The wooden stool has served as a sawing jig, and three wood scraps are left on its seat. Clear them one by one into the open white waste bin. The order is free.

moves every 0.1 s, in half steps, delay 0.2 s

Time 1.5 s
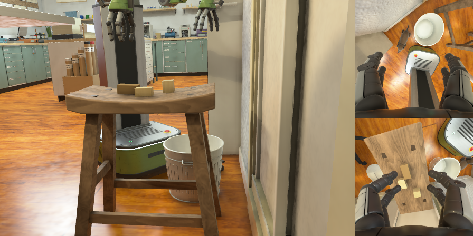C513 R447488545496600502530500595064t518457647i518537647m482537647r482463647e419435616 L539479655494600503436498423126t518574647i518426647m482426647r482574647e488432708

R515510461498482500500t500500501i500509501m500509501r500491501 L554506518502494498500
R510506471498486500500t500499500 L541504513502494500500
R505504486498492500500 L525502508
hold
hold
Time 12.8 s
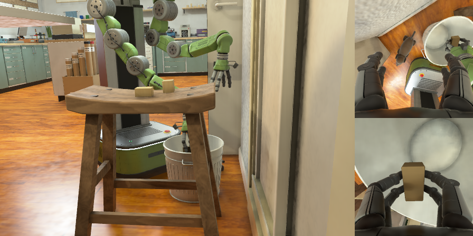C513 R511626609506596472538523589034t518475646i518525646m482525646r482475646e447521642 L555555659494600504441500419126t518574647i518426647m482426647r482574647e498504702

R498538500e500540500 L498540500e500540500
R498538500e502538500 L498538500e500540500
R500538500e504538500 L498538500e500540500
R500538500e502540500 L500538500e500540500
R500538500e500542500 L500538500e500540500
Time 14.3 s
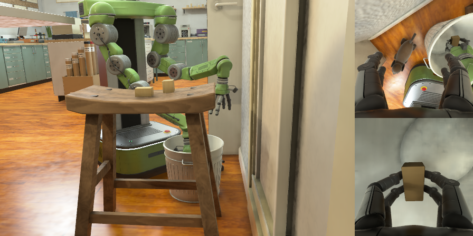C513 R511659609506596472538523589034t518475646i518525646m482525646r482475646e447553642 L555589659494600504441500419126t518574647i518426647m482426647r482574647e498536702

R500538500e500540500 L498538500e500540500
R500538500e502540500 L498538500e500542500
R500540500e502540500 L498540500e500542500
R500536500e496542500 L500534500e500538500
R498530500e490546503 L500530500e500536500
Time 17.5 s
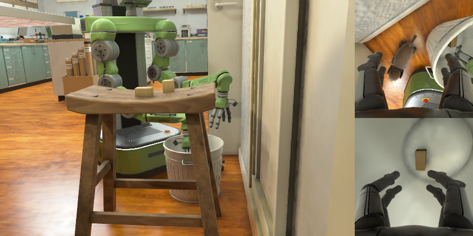C513 R511645609507596472538523589059t518463646i518537646m482537646r482463646e432577646 L555606659494600504441500419126t518574647i518426647m482426647r482574647e498556702

R497386488498500498500
R495386486498500498500
R492386481496498496500
R492388477496498496500
R492388471496498494500
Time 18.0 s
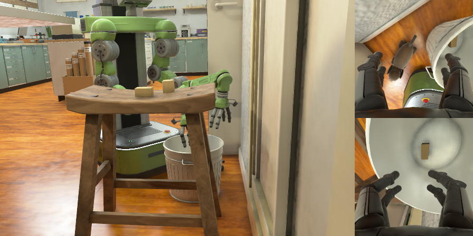C513 R510615607510595471538523589060t518462646i518538646m482538646r482462646e432572645 L555606659494600504441500419126t518574647i518426647m482426647r482574647e498556702

R489390467493498492500
R487392465493496492500
R487394463493496492500
R487392459493496490500
R487394459493496488500
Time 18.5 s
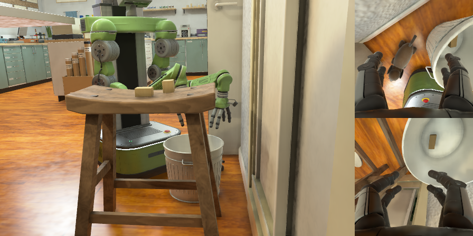C513 R508586600517593467537525589060t518462646i518538646m482538646r482462646e434564643 L555606659494600504441500419126t518574647i518426647m482426647r482574647e498556702

R487396459493496488500
R487396459493496490500
R485396457493494490500
R482398455493494490500
R480400449493496492500
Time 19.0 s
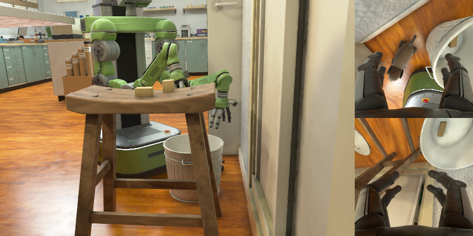C513 R505558589527589463536526589060t518462646i518538646m482538646r482462646e436553638 L555606659494600504441500419126t518574647i518426647m482426647r482574647e498556702

R476406444498496494500
R467414434500494496500
R460424425502492498500
R455434417504492502500
R449448414508492505500
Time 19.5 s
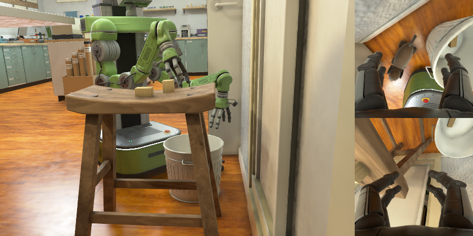C513 R500533574535586462533527590060t518462646i518538646m482538646r482462646e438538628 L555606659494600504441500419126t518574647i518426647m482426647r482574647e498556702

R445462410511492509500
R443474406511494511500
R440484404513494513500
R438492402513492515500
R438498404513492515500
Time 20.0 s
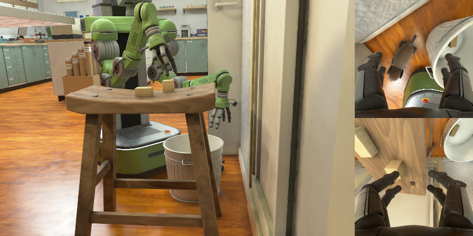C513 R487521551532591472524520595060t518462646i518538646m482538646r482462646e434519612 L555606659494600504441500419126t518574647i518426647m482426647r482574647e498556702

R443500408513494515500
R450502420513494513500
R459504437511496513500
R475506458507498512500
R488506477505498510500
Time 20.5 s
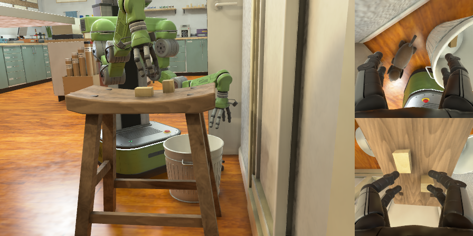C513 R472520529521597487516510598060t518462646i518538646m482538646r482462646e431500594 L555606659494600504441500419126t518574647i518426647m482426647r482574647e498556702

R495506492
hold
hold
hold
hold
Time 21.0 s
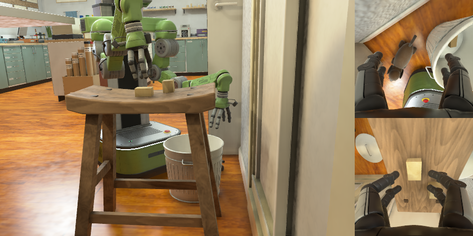C513 R467521521514599494513504599060t518462646i518538646m482538646r482462646e431494589 L555606659494600504441500419126t518574647i518426647m482426647r482574647e498556702

hold
R500498504
hold
hold
hold
R504524500500500502500
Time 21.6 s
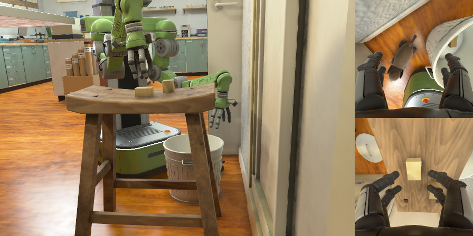C513 R467522522514599493513505599060t518462646i518538646m482538646r482462646e431494589 L555606659494600504441500419126t518574647i518426647m482426647r482574647e498556702

R506548498
R506556500
R502544502
R500530502
R498520502
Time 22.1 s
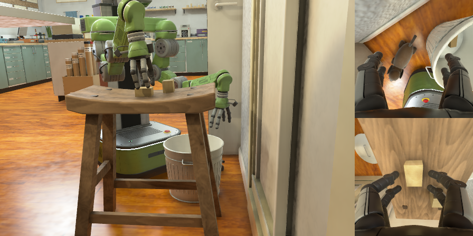C513 R468531521513599493513505599060t518462646i518538646m482538646r482462646e432501589 L555606659494600504441500419126t518574647i518426647m482426647r482574647e498556702

R498510502
hold
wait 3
Rt500505500i500494500m500494500r500505500
Rt500511500i500489500m500489500r500511500
Rt500512500i500488500m500488500r500512500
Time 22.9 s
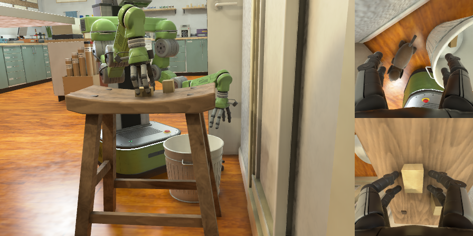C513 R468535521513599493513505599060t518462646i518538646m482538646r482462646e432506589 L555606659494600504441500419126t518574647i518426647m482426647r482574647e498556702

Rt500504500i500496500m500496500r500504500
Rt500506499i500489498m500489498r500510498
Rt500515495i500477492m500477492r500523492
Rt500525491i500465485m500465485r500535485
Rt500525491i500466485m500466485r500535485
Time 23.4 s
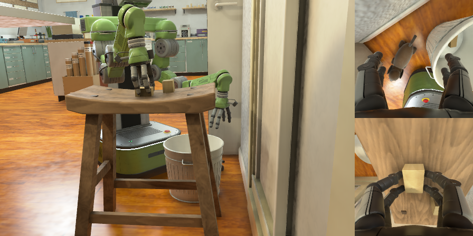C513 R468535521513599493513505599038t518473646i518527646m482527646r482473646e432506589 L555606659494600504441500419126t518574647i518426647m482426647r482574647e498556702

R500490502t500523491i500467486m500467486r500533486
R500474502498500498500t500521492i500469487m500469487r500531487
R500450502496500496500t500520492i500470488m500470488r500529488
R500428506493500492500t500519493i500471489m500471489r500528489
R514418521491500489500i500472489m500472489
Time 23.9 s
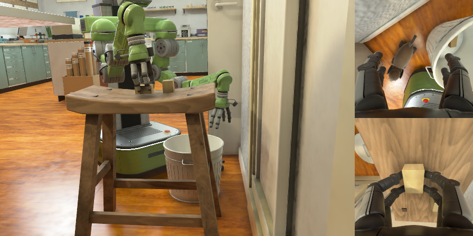C513 R468531521514599492514506599034t518475646i518525646m482525646r482475646e432504589 L555606659494600504441500419126t518574647i518426647m482426647r482574647e498556702

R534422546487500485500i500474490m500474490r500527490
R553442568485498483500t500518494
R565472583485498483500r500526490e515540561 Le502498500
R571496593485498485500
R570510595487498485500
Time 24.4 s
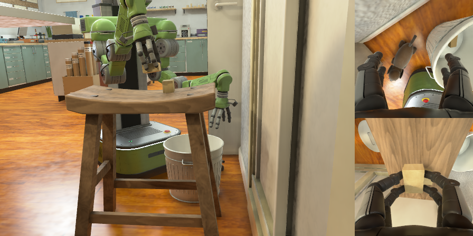C513 R477514531526595482514515598034t518475646i518525646m482525646r482475646e432500596 L555606659494600504441500419126t518574647i518426647m482426647r482574647e498556702

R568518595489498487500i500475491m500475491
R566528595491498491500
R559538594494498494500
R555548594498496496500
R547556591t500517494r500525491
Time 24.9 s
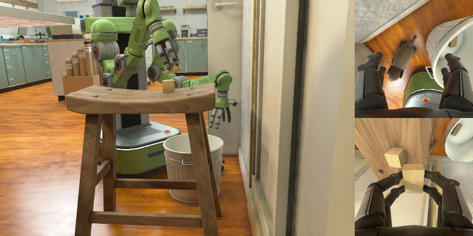C513 R495517556537588470515526595034t518475646i518525646m482525646r482475646e437517612 L555606659494600504441500419126t518574647i518426647m482426647r482574647e498555702

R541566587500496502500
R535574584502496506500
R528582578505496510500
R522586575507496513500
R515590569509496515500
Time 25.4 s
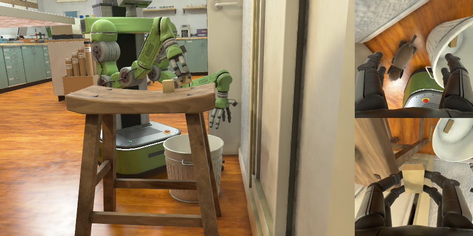C513 R506534579536589471512526596034t518475646i518525646m482525646r482475646e440533626 L555606659494600504441500419126t518574647i518426647m482426647r482574647e498556702

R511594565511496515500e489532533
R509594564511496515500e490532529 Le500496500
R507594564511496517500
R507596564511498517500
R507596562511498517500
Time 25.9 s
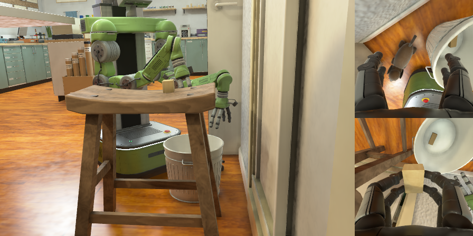C513 R510559597524595479506520598034t518475646i518525646m482525646r482475646e438543636 L555606659494600504441500419126t518574647i518426647m482426647r482574647e498555702

R507594562509496515500
R507594562509496515500
R507596562511496515500
R506598558511496515500
R506600552509496513500
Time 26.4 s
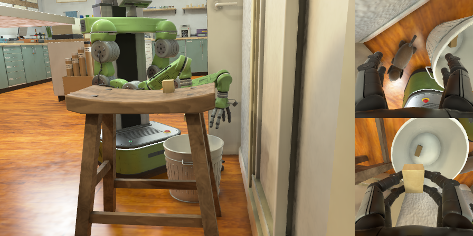C513 R512585613510599488501512599034t518475646i518525646m482525646r482475646e438553642 L555606659494600504441500419126t518574647i518426647m482426647r482574647e498555702

R506604546507498512500
R503606540507498510500
R503608534507498508500
R504610528504498504500
R504612520504498502500
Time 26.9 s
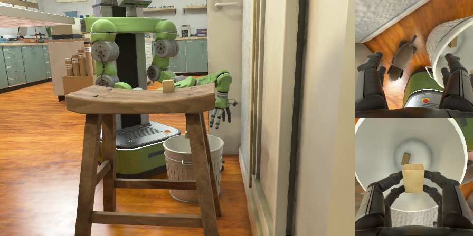C513 R513613626497600496497504600034t518475646i518525646m482525646r482475646e441563645 L555606659494600504441500419126t518574647i518426647m482426647r482574647e498555702

R501612512
R500612506502500500500
R498614502
R500614500
R500614498
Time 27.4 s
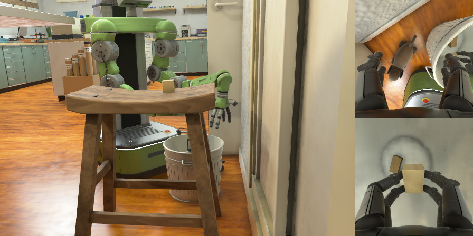C513 R513643630493600499496501600034t518475646i518525646m482525646r482475646e442571646 L555606659494600504441500419126t518574647i518426647m482426647r482574647e498555702

R500606498
R500592498
R502572498e543476491
R502550498e541470491
R502528498
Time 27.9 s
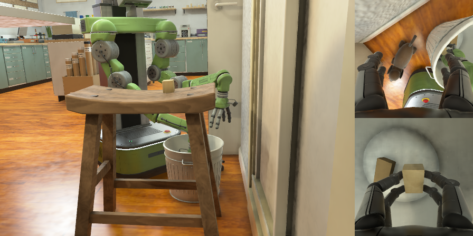C513 R513671630493600499496501600034t518475646i518525646m482525646r482475646e450572644 L555606659494600504441500419126t518574647i518426647m482426647r482574647e498555702

hold
hold
hold
hold
hold
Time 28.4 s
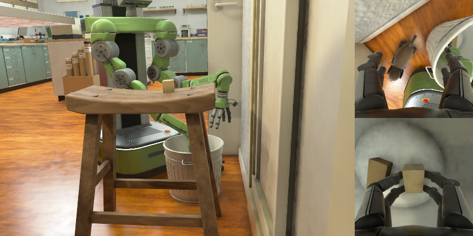C513 R513677630494600499496501600034t518475646i518525646m482525646r482475646e457567643 L555606659494600504441500419126t518574647i518426647m482426647r482574647e498555702

hold
R500498498
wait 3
Rt500509497i500487496m500487496r500513496
Rt500499500i500499500m500499500r500501500
Ri500501500m500501500r500499500
Rt500499500i500501500m500501500r500499500
Rt500499500i500502500m500502500r500499500
Rt500498500i500502500m500502500r500498500
Rt500495500i500505500m500505500r500495500
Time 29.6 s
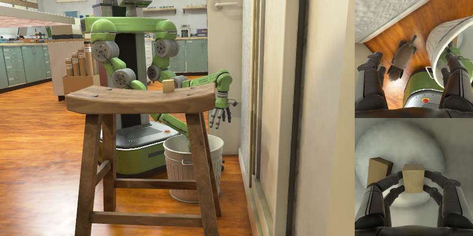C513 R513677630494600499496501600038t518473646i518527646m482527646r482473646e457567643 L555606659494600504441500419126t518574647i518426647m482426647r482574647e498555702

hold
hold
hold
R500488500t500496500i500504500m500504500r500496500
R500470500
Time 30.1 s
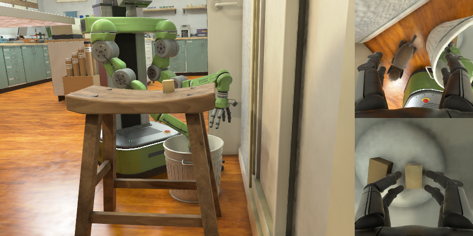C513 R513677630494600499496501600048t518468646i518532646m482532646r482468646e457567643 L555606659494600504441500419126t518574647i518426647m482426647r482574647e498555702

R500446500
R498422500e445524512
R498402502e451520510
R500390502e476510506 Le500508500
R500384500t500498501i500502501m500503501r500498501e476496506
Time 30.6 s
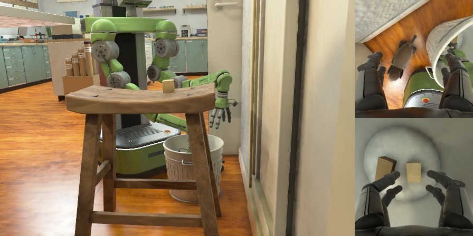C513 R513666630495600498496501600055t518464646i518535646m482535646r482464646e448572644 L555606659494600504441500419126t518574647i518426647m482426647r482574647e498555702

R500384500
R500384498500500500500i500502500m500502500r500498500
R500384494
R499384488498500500500
R501384484498502498500
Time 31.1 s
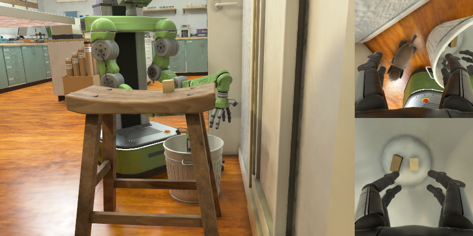C513 R513637630496600498496502600059t518462647i518537647m482538647r482462647e440572646 L555606659494600504441500419126t518574647i518426647m482426647r482574647e498555702

R500386478498502496500
R500386470498502494500
R499388464497500492500
R499390458497502490500
R498394452497502490500
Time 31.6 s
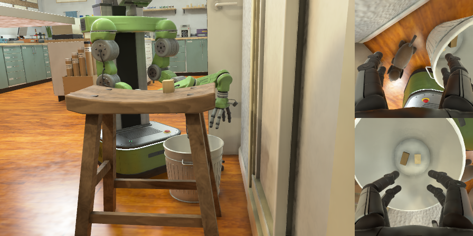C513 R513607625500600496498504600060t518462647i518538646m482538646r482462646e440564644 L555606659494600504441500419126t518574647i518426647m482426647r482574647e498555702

R498396446495502488500
R500396442495502486500
R498400442495504486500
R498400442495504486500
R498400442495502486500
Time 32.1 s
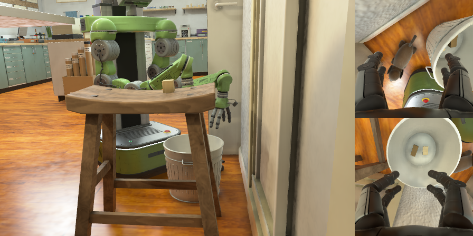C513 R513579612512599493500507600060t518462647i518538646m482538646r482462646e441552640 L555606659494600504441500419126t518574647i518426647m482426647r482574647e498555702

R496400442495502486500
R493402438495502486500
R491406435495504486500
R487408431497504488500
R482412427497504488500
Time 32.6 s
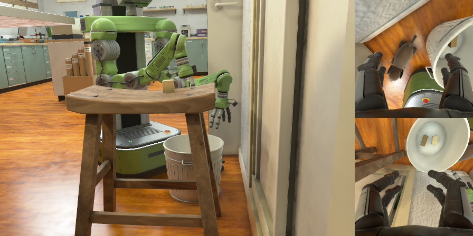C513 R513556598522597489503510599060t518462647i518538646m482538646r482462646e443538632 L555606659494600504441500419126t518574647i518426647m482426647r482574647e498555702

R478416423497502490500
R472424420499502492500
R467430416501504492500
R461438411502504494500
R457448407502504498500
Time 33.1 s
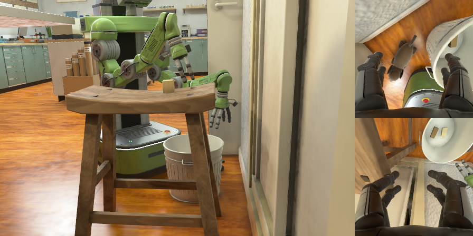C513 R508531576532594487507511599060t518462647i518538646m482538646r482462646e443522621 L555606659494600504441500419126t518574647i518426647m482426647r482574647e498555702

R450456404504504500500
R446466404506504500500
R447476410506502502500
R452488421504502504500
R461502439504502506500
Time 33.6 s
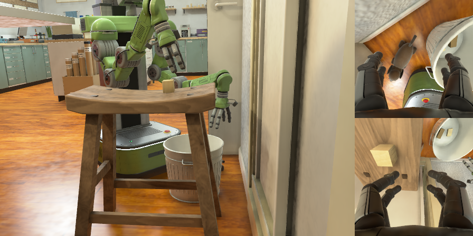C513 R498519554533594490510507599060t518462647i518538646m482538646r482462646e439507606 L555606659494600504441500419126t518574647i518426647m482426647r482574647e498555702

R473514460504502506500
R486516479502502504500e497492488 Le502502500
R495508492
hold
hold
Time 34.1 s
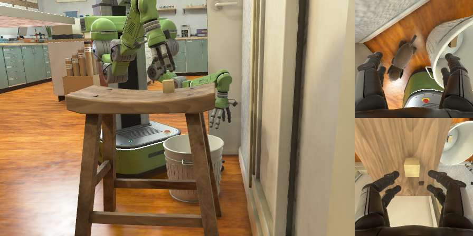C513 R488518537529595495511502599060t518462647i518538646m482538646r482462646e437500597 L555606659494600504441500419126t518574647i518426647m482426647r482574647e498556702

R498498502500500500500
hold
R502512500500500502500
R506538498500502506500
R506552498500502506500
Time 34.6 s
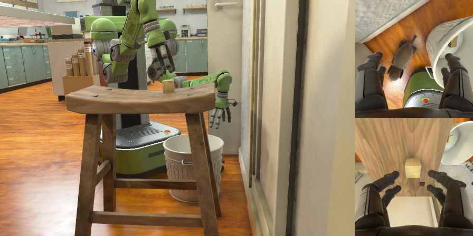C513 R487519537529596495512502599060t518462647i518538646m482538646r482462646e437500597 L555606659494600504441500419126t518574647i518426647m482426647r482574647e498556702

R502548500498502504500
R500538502
R498526500
R498514500
R498506500
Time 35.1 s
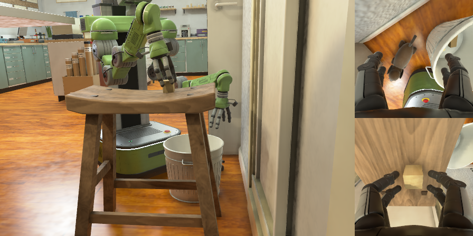C513 R488530536525597494513503599060t518462647i518538646m482538646r482462646e438508597 L555606659494600504441500419126t518574647i518426647m482426647r482574647e498556702

hold
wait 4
R498498504
hold
hold
hold
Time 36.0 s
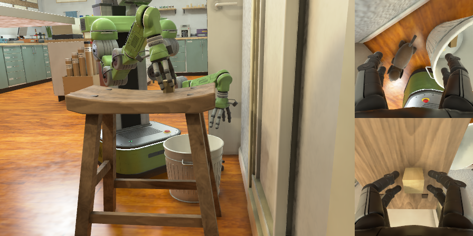C513 R488532536525597494513503599060t518462647i518538646m482538646r482462646e438510597 L555606659494600504441500419126t518574647i518426647m482426647r482574647e498556702

Rt500506499i500495500m500494500r500506500
Rt500512499i500489500m500489500r500511500
Rt500512500i500488500m500488500r500512500
Rt500506500i500493500m500493500r500507500
Rt500506499i500490498m500490498r500510498
Rt500515495i500478493m500479493r500521493
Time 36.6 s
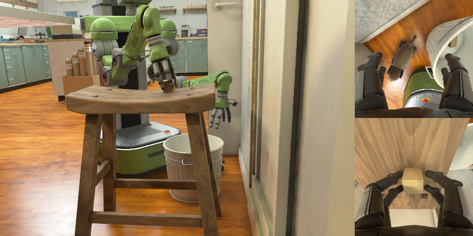C513 R488532536525597494513503599041t518472646i518529647m482529647r482471647e438510597 L555606659494600504441500419126t518574647i518426647m482426647r482574647e498556702

Rt500522491i500469487m500469487r500531487
Rt500521493i500471489m500471489r500529489
R498490500t500519493i500473490m500473490r500527490
R498474500500500498500
R502452504498500496500t500518493i500474490m500474490r500526490
R507430512498498496500t500517494m500475491r500525491
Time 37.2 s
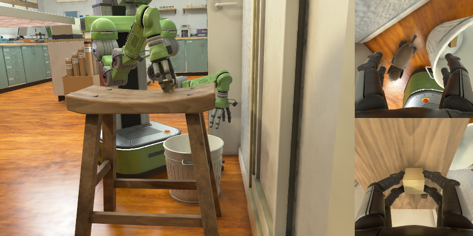C513 R488532536525597494513503599034t518476646i518526646m482525646r482475646e438509597 L555606659494600504441500419126t518574647i518426647m482426647r482574647e498556702

R522426528494498496500i500474491
R544442553492496495500
R564470573490496495500
R571494585490496495500
R569518589492494497500e528540554
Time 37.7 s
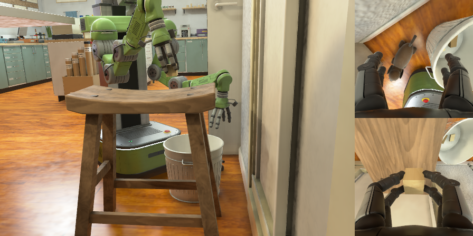C513 R493517542529595491511506599034t518476646i518526646m482525646r482475646e440501600 L555606659494600504441500419126t518574647i518426647m482426647r482574647e498556702

R565534587492494499500e519536559
R559544586494494498500
R553554584496494498500
R546566581496494500500
R540576575496496502500
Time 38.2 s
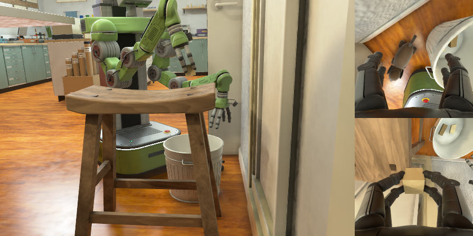C513 R511522564532593484507515599034t518476646i518526646m482525646r482475646e446510615 L555606659494600504441500419126t518574647i518426647m482426647r482574647e498556702

R532582572498496502500
R525588568498496504500
R521590565500496504500e491558541
R517594561500496504500
R512598557500496504500
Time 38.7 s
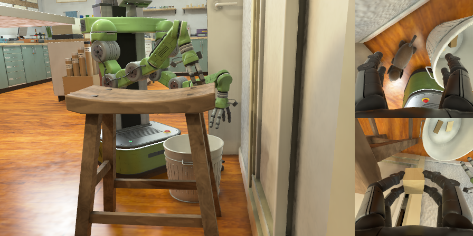C513 R522542584531593482503518598034t518476646i518526646m482525646r482475646e448529627 L555606659494600504441500419126t518574647i518426647m482426647r482574647e498556702

R510598555500498506500
R508600554500498506500
R506600552500498504500
R506602550502496504500
R506602550502496506500
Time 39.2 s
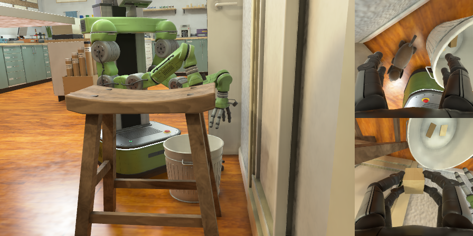C513 R525566598527595482500518598034t518476646i518526646m482525646r482475646e445544636 L555606659494600504441500419126t518574647i518426647m482426647r482574647e498556702

R506602548
R503602544500498504500
R503606540500498504500
R505606536500498502500
R504608530500498502500
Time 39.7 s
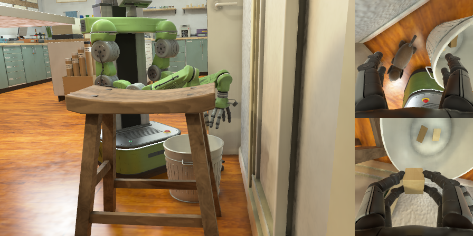C513 R527593611523596484497517598034t518476646i518526646m482525646r482475646e442557642 L555606659494600504441500419126t518574647i518426647m482426647r482574647e498556702

R502610524
R501612516
R501610512
R500612506500500500500
R500612502
